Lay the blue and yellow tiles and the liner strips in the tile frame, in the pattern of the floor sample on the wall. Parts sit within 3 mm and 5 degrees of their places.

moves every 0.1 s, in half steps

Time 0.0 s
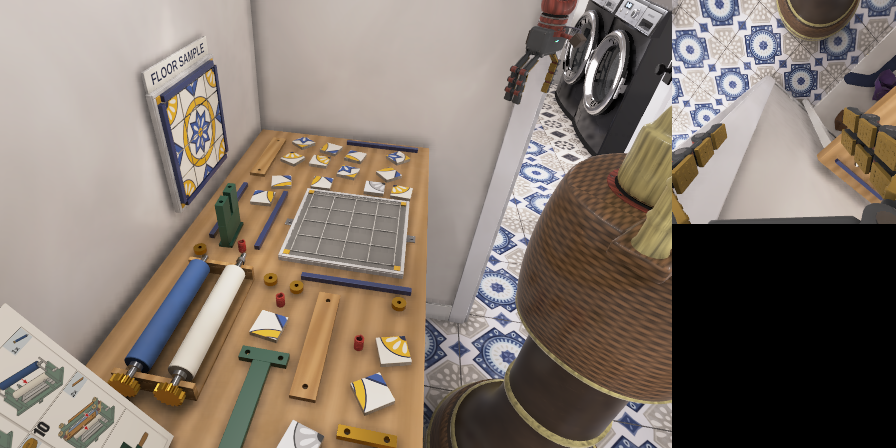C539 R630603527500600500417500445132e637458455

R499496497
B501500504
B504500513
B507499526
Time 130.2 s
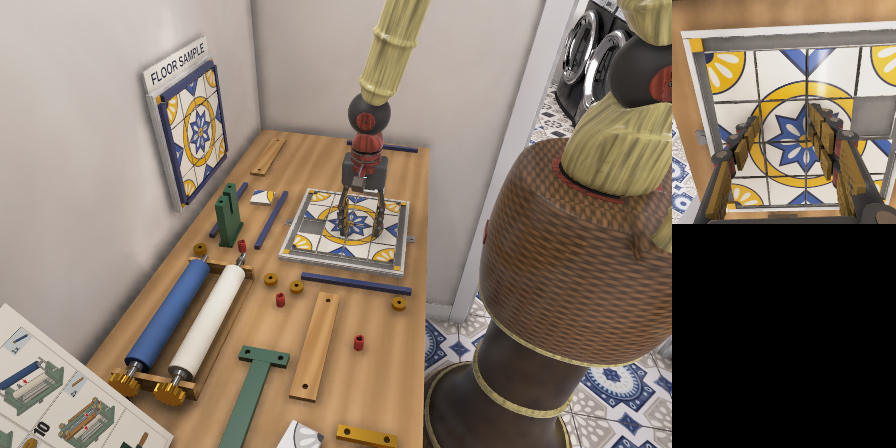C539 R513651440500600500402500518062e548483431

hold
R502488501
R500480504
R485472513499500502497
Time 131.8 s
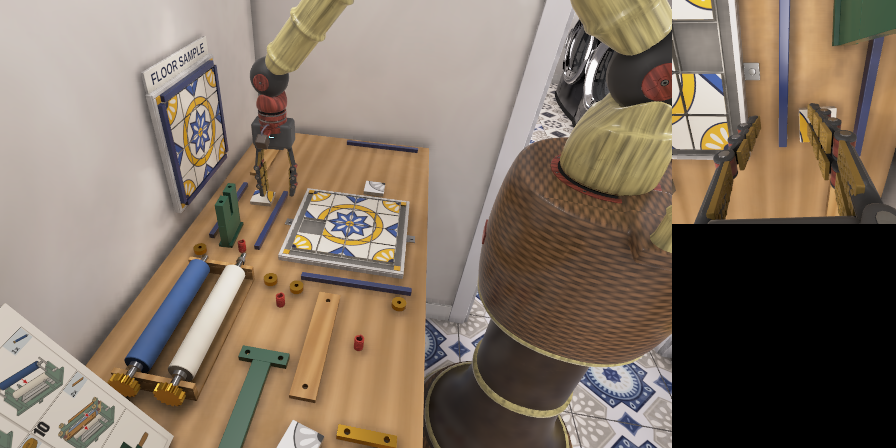C539 R462645472501600500401501514059e533502446

R430516547
R452518533501498503500
R474516519
R492508507
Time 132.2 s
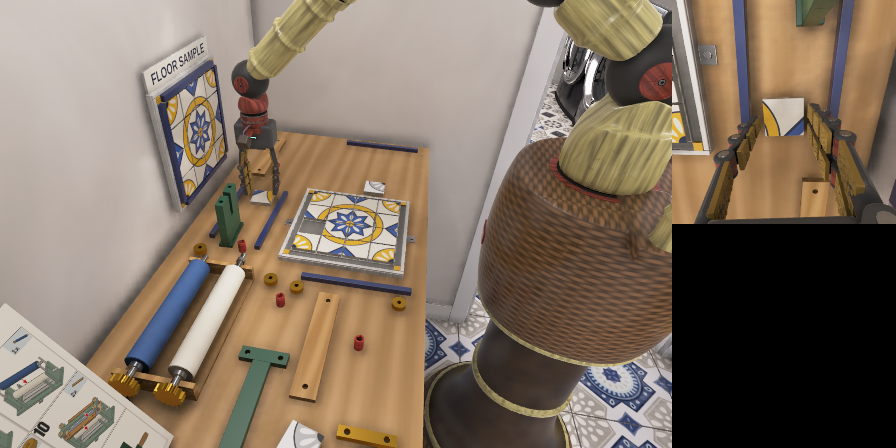C539 R451650480501600500401501513059e527514450

hold
hold
hold
R503506499
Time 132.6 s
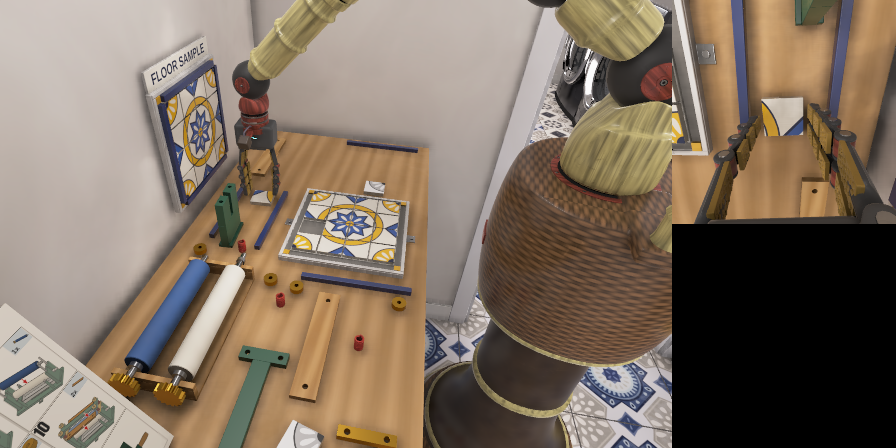C539 R451650480500600500401500513059e527514450

R504514500
R504516500
R502512501
hold
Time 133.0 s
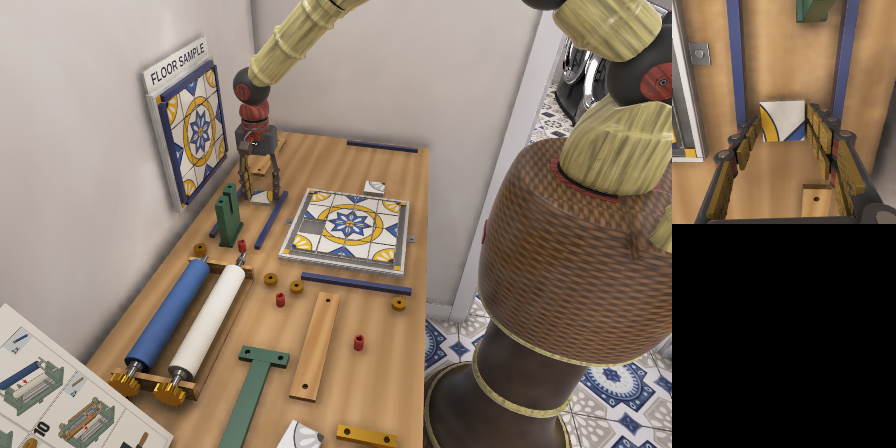C539 R451654480500600500401500513059e527517450

hold
R504496500500500500486
hold
hold
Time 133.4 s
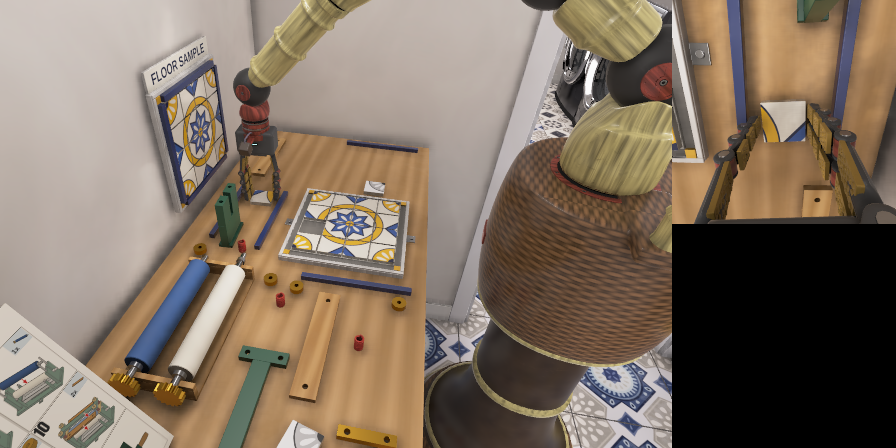C539 R451654480500600500401500513059e527517450

hold
hold
hold
hold
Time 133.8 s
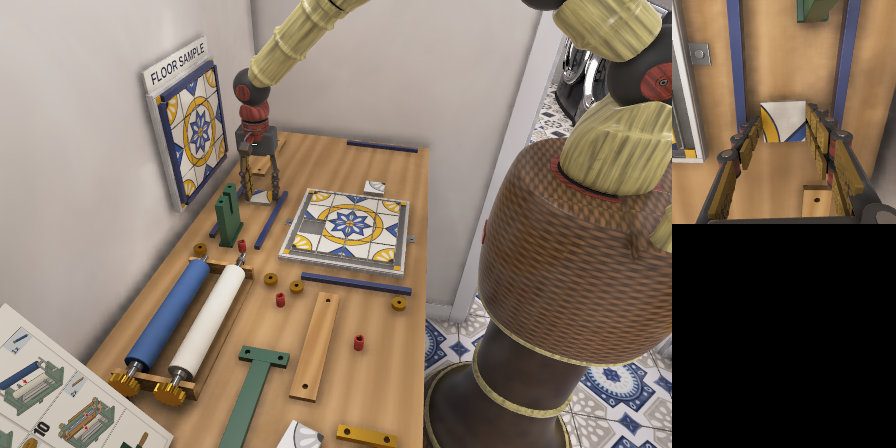C539 R451654480500600500401500513055e527517450

hold
R502494501
R502486501
R504474500
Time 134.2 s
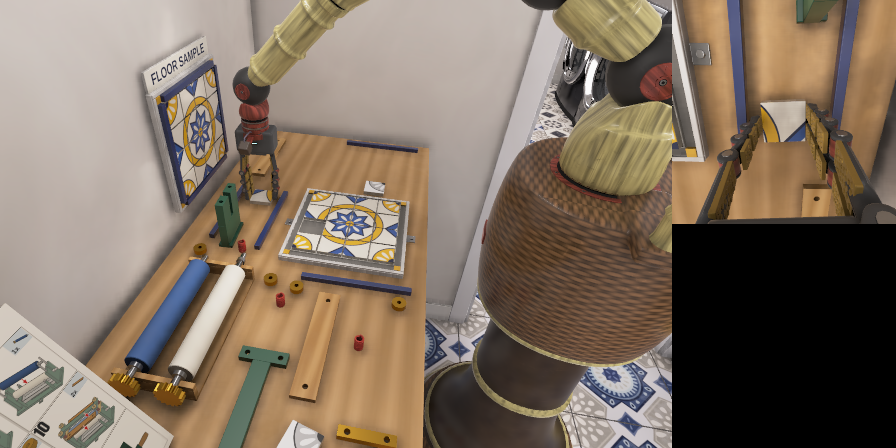C539 R451653480500600500401500513054e527516450

R513460491
R525454479500502500500
R544456457
R564462439500502500500
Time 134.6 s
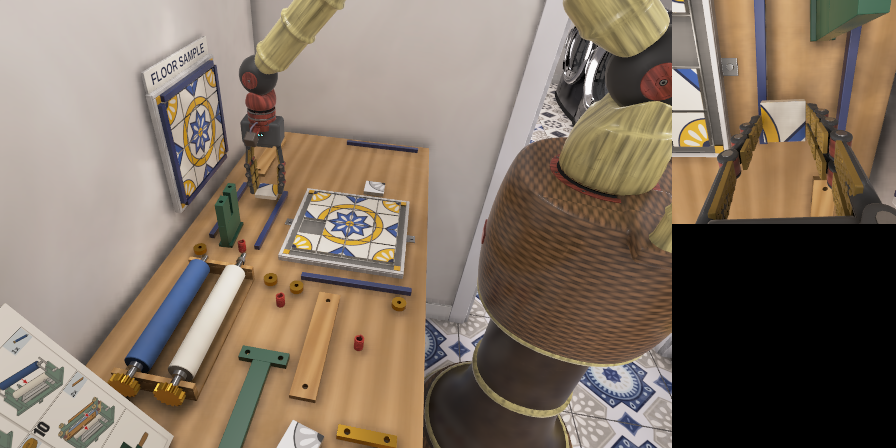C539 R457645473499600500401499514054e530506447

R574472426500504500500
R578480424
R579490424499504497500
R579498426499504497500
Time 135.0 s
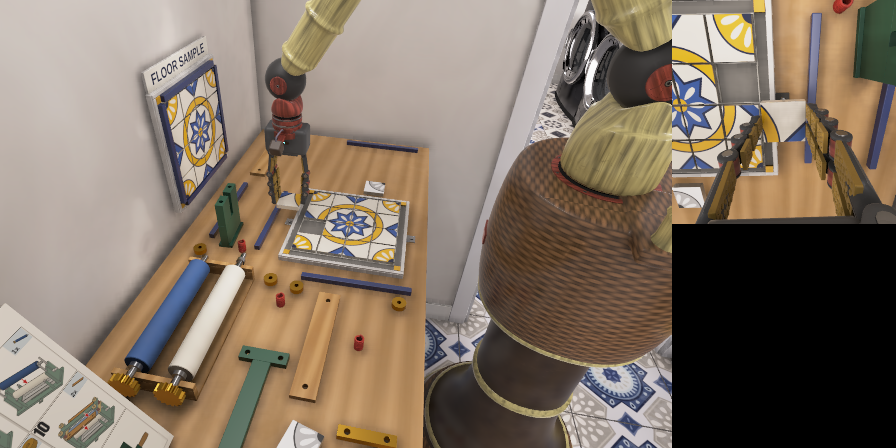C539 R473642457499600501401499517054e538493439

R572508432499504497500
R563514441
R544518459498502499500
R525518479
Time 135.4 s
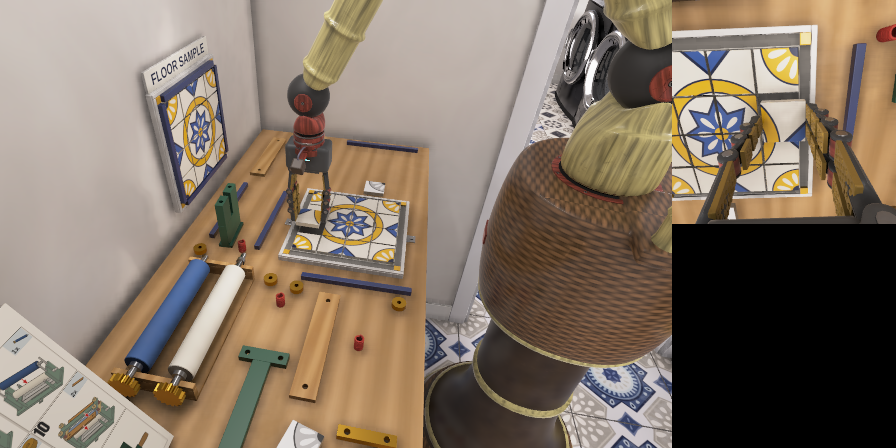C539 R484645446499600501402499519054e541488433

R511512494
R504502500498500499500
hold
hold
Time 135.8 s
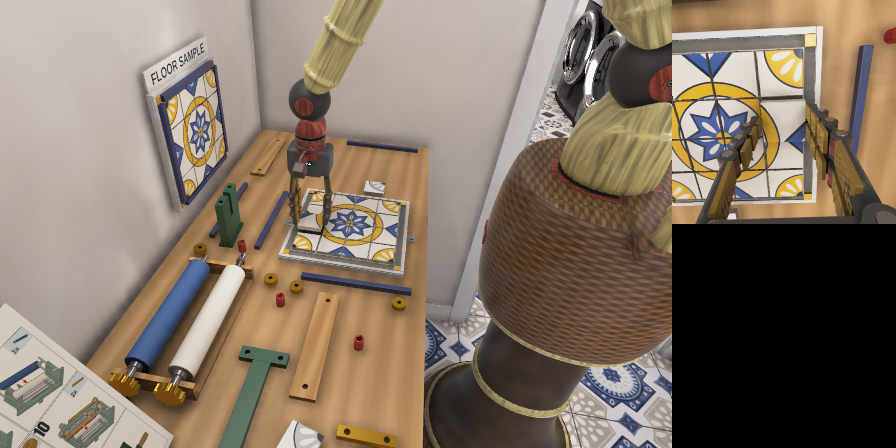C539 R485647446500600500402500519054e540489433

hold
hold
R504506502
R504516502
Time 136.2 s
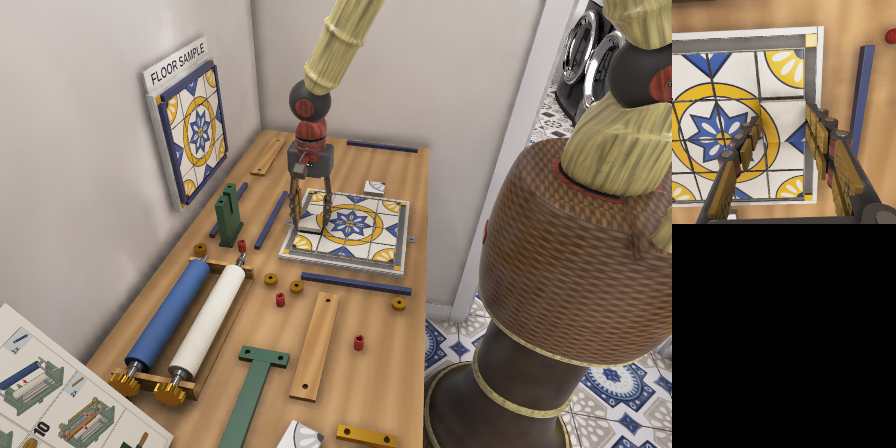C539 R485647446500600500402500519054e540490433

R504518500
R502508501499500502510
R502500501499500502508
Re487506500
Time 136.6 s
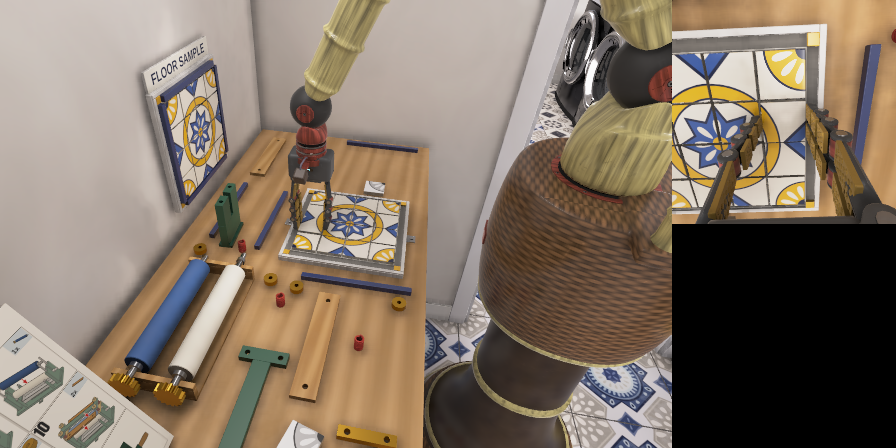C539 R485650445500600500402500519054e539492433

hold
R502498501
hold
hold
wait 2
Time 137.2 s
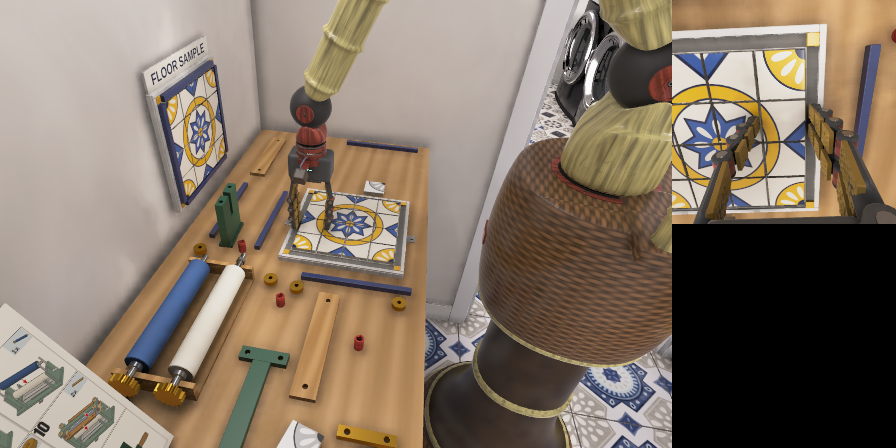C539 R485650445500600500402500519062e539492433

hold
R504488502
R499478502500500500461
R484470506
R462470511
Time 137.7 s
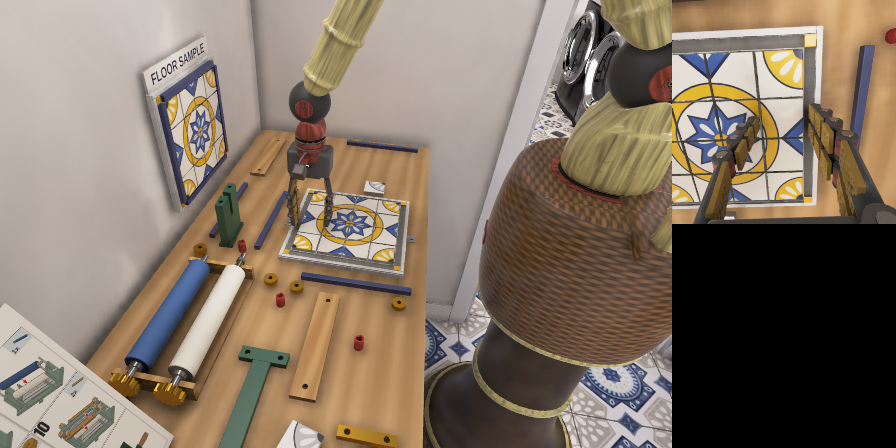C539 R484647446500600500402500519062e539490433

R433478520
R413492526500502500500
R408506528
R418514524
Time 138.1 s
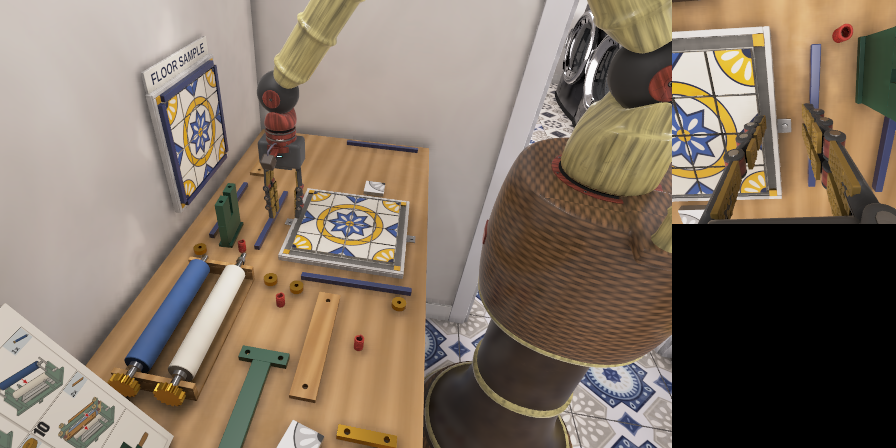C539 R467646450501600499402501519041e533497435

R449518516
R474516508
R494508504
hold
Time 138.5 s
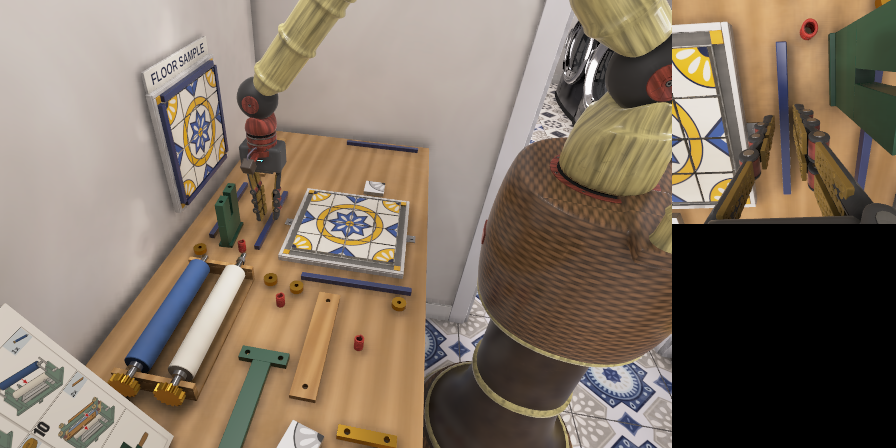C539 R459649452501600500402501519023e529503436

hold
hold
R505504518
R507510532
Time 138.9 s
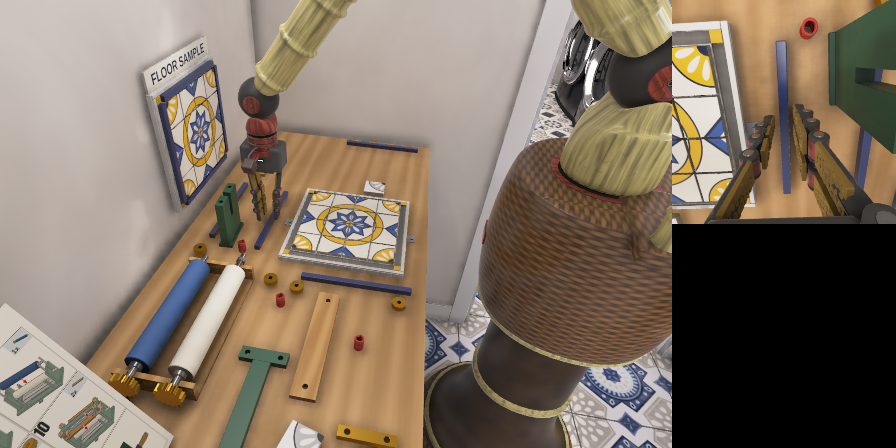C539 R459650453500600500402500519023e529504436

R508514530
R505512518
R504510506502500501500
R502508501
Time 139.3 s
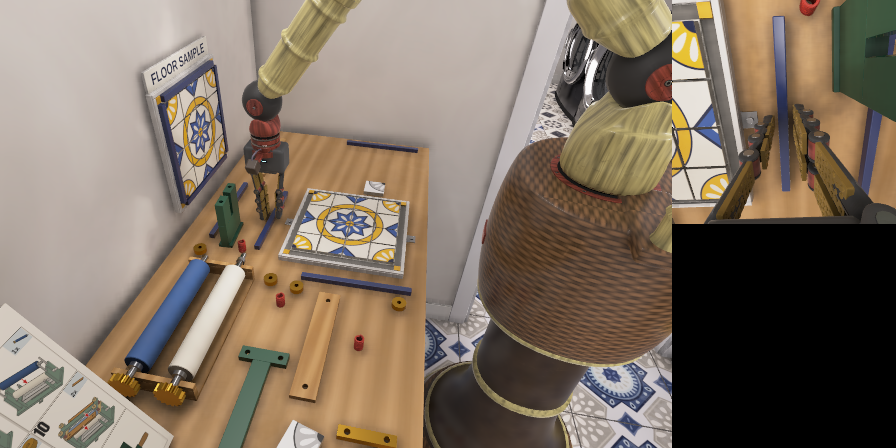C539 R460653458500600500402500519023e529506439

R503504499
hold
hold
R504498502500500500483
hold
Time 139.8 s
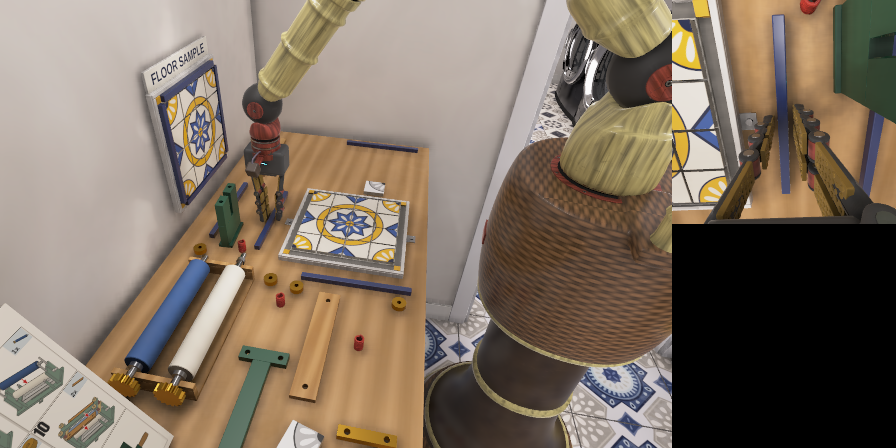C539 R460654458500600500402500519023e528507439

hold
hold
hold
hold
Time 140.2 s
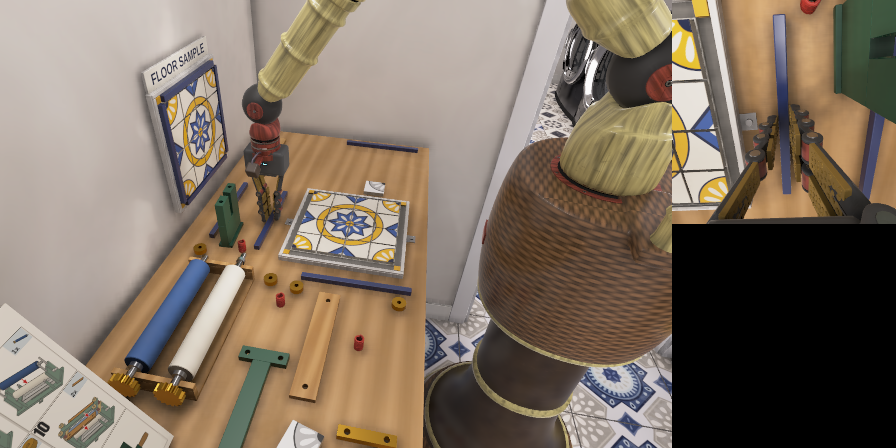C539 R460654458500600500402500519013e528507439

hold
hold
hold
hold
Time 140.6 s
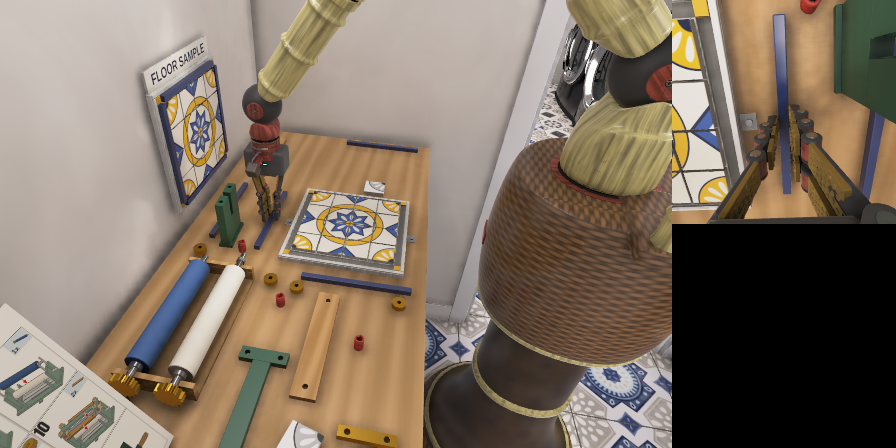C539 R460654458500600500402500519013e528507439

R502490501
R502480501
R504466500
R509454500
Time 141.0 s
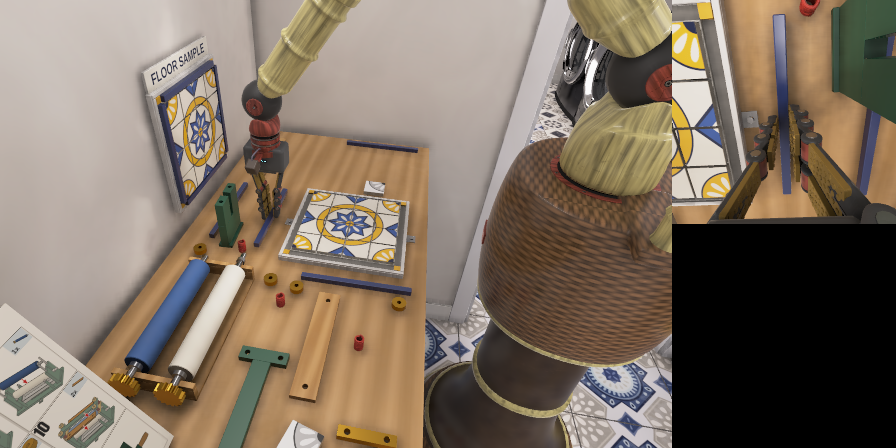C539 R460652458500600500402500519012e529505439

R523448498
R550452492
R567470489
R572496487
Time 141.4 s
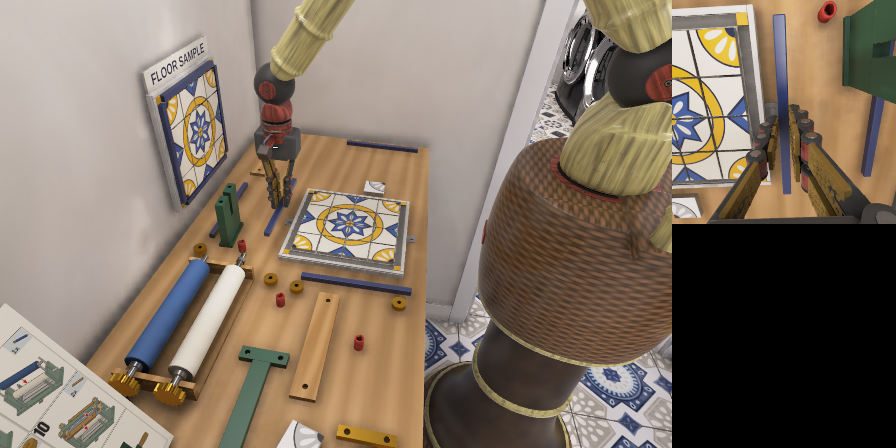C539 R466643456499600501402499519012e536494437

R561516489
R538520494498498499500
R519512498
R509502500
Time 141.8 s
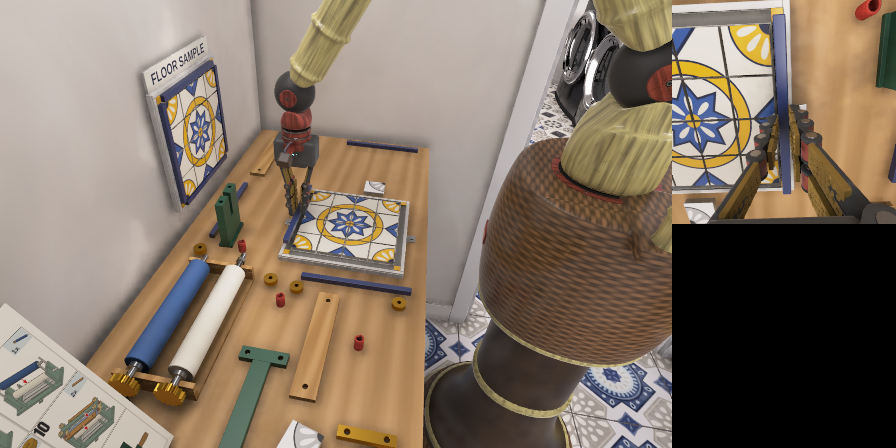C539 R477647454500600500402500519012e537493437

hold
hold
R504496502
hold
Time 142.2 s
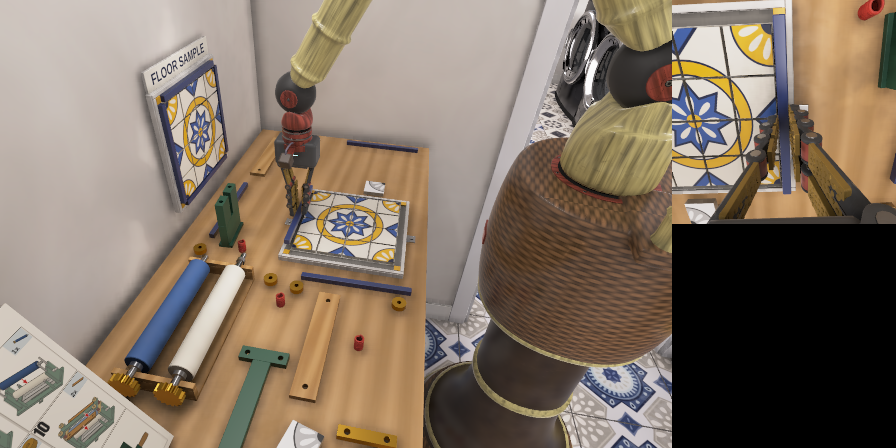C539 R477647454500600500402500519012e538493437

hold
hold
R503496504
hold
hold
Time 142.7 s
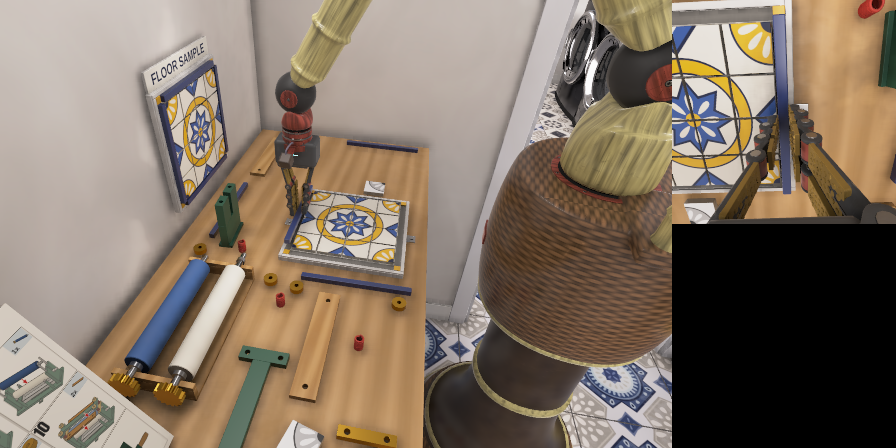C539 R477647455500600500402500519012e538493438

hold
R504508500
R504518500
R504518502
R501508503
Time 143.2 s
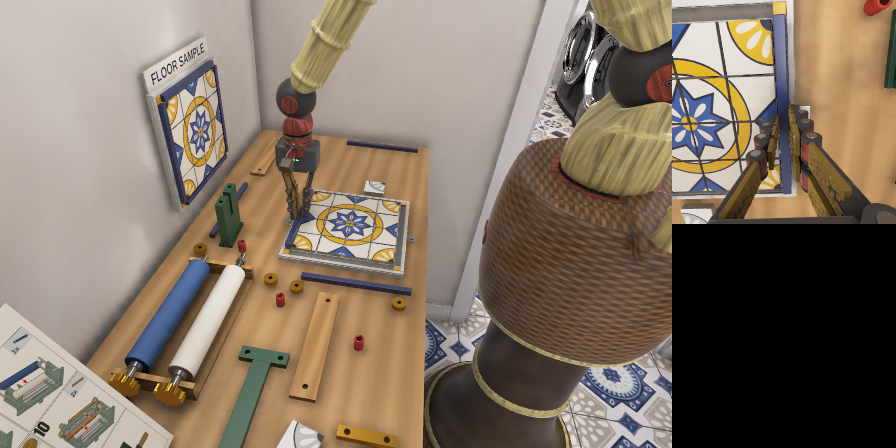C539 R477650455500600500402500519012e536495438

hold
R504498502
hold
hold
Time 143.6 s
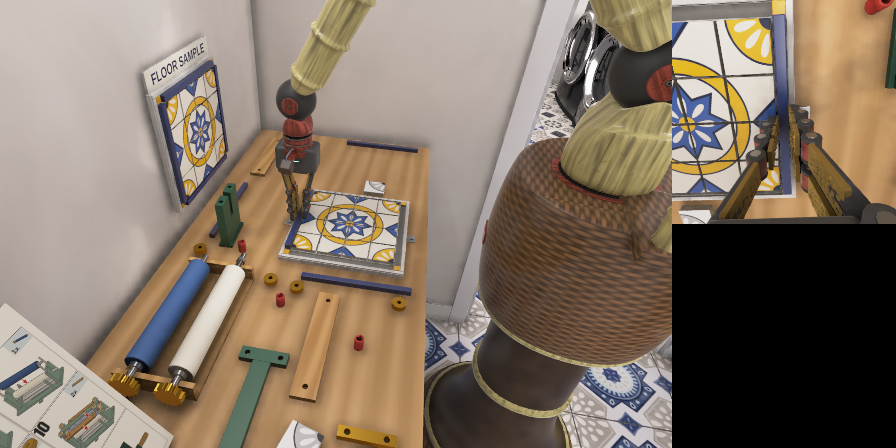C539 R477651455500600500402500518012e536496438

R504498502500500500500
R504498502500500500510
R504498502500500500508
hold
hold
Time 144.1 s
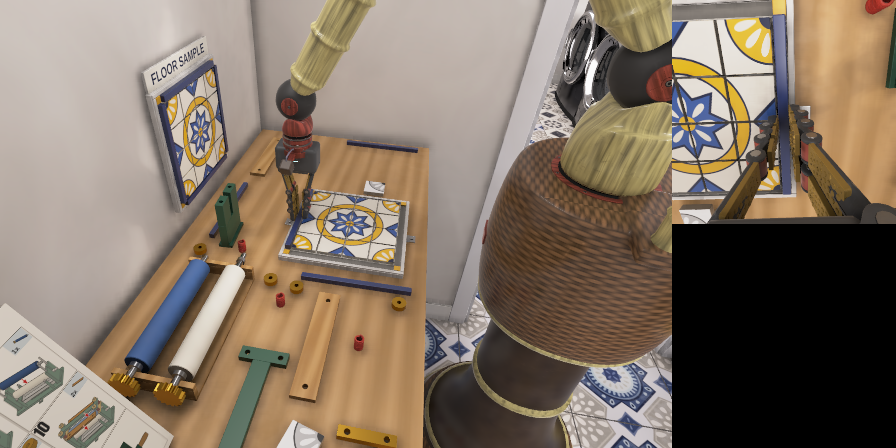C539 R477651455500600500402500518012e536496438

hold
hold
hold
hold
R503500499
